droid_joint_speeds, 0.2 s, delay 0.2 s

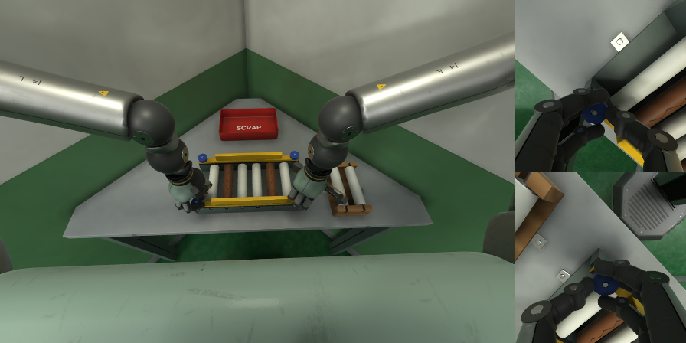R joints 109 34 -122 135 -64 -4 48, 361 -152 89, 0 1 -100, -75 67 0, 23, tips 0 -15 143, 23 3 140, 0 26 147, -23 3 140. L joints 108 37 -121 136 -66 -4 -43, 361 167 90, 1 1 -100, 68 -74 0, 23, tips 0 14 144, 23 -1 141, 0 -26 147, -23 -1 140. Torso joints 779. Base. Head -2 59. Camera 124 -4 640, 51 -2 -86, -3 -100 0

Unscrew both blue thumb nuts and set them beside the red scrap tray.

[0.03, -0.05, -0.05, -0.02, 0.05, 0.01, -2.15, 0.94, 0.000, 0.000, 0.000, 0.000, -0.007, -0.003, 0.000, -0.004, -0.005, 0.000, -0.007, -0.003, -0.08, 0.06, 0.06, 0.01, -0.06, -0.07, 2.08, 0.94, 0.000, 0.011, 0.010, 0.000, -0.008, 0.001, 0.000, -0.005, 0.005, 0.000, -0.006, 0.003, 0.006, 0.000, 0.000, 0.00, 0.00, 0.00]
